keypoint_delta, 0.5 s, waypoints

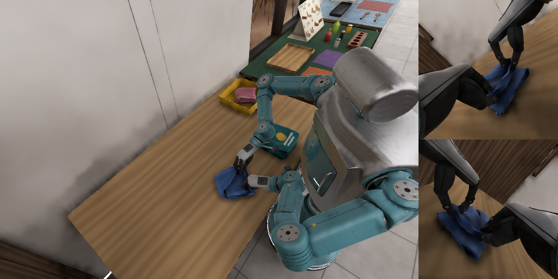R 90 870 566, -23 93 -27, -81 -34 -47, 0, tips 16 36 125, 24 52 126, 3 50 126. L 120 877 476, -28 94 18, 93 31 -20, 7, tips 17 -34 124, 20 -55 126, 4 -56 125. Base. Camera 1719, -5 75 66, 100 7 0

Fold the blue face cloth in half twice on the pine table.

R498499500502501503502501503t500519493i496486494m501494496 L507498499550509489505506504t498509500i501486499m500487500 B500500500
